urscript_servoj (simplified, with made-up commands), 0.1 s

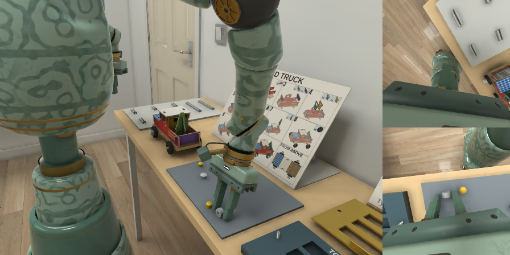R joints 4 81 -62 99 89 -54 50, 138 -474 23, -26 7 -96, 28 96 0, 29. L joints 46 46 -74 118 88 -109 -57, 333 191 145, 0 2 -100, 34 -94 -2, 0. Torso joints 465. Base. Camera -312 -755 450, 71 59 -39, 64 -77 0
right: servoj([0.0638, 1.4086, -1.0830, 1.7235, 1.5514, -0.9382, 0.8658])
right: rq_move(189)
left: servoj([0.8000, 0.7949, -1.2834, 2.0600, 1.5441, -1.9020, -0.9963])
left: rq_move(255)
set_torso([0.465])
set_base([0.000, 0.000, 0.0000])

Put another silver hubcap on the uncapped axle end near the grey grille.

right: servoj([0.0804, 1.3887, -1.0770, 1.6937, 1.6095, -0.9877, 0.8619])
left: servoj([0.7998, 0.7956, -1.2834, 2.0608, 1.5438, -1.9018, -0.9961])
left: rq_move(254)
set_base([0.000, 0.000, 0.0001])
